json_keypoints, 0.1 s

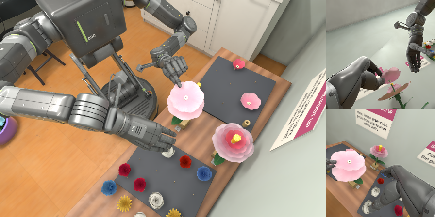R 624 -101 224, -14 31 -94, 91 41 0, 96, tips 15 -12 123, 21 106 124, 4 106 125, -13 107 122, -28 104 102. L 553 61 229, 96 -25 -16, -15 5 -99, 0, tips 16 -40 124, 17 -53 126, 6 -43 68, -10 -42 61, -21 -40 55. Base. Camera 806 -193 747, -38 26 -89, 64 77 -5
{"right": {"points": [641.4, -139.0, 336.4, 571.4, -125.5, 223.9, 677.0, -77.5, 223.7], "thumb": [14.9, -12.1, 123.1], "index": [21.1, 105.7, 124.2], "middle": [3.9, 106.3, 125.3], "ring": [-12.5, 106.7, 121.6], "little": [-28.2, 104.4, 102.2]}, "left": {"points": [438.0, 91.1, 247.3, 551.3, 61.9, 218.7, 554.3, 60.9, 238.5], "thumb": [15.6, -40.0, 123.9], "index": [16.8, -53.4, 125.9], "middle": [6.4, -43.5, 67.9], "ring": [-9.6, -41.7, 60.8], "little": [-21.4, -40.0, 54.6]}, "base": [0.0, 0.0, 0.000]}

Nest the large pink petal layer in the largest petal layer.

{"right": {"points": [641.5, -139.0, 336.4, 571.5, -125.6, 223.8, 677.1, -77.6, 223.6]}, "left": {"points": [438.1, 91.2, 245.2, 551.4, 62.0, 216.6, 554.4, 61.1, 236.4], "thumb": [16.0, -44.1, 122.6], "index": [17.5, -48.4, 124.2], "middle": [6.4, -43.5, 68.2], "ring": [-9.7, -41.8, 60.7], "little": [-21.2, -40.0, 54.5]}, "base": [-0.1, 0.2, 0.000]}
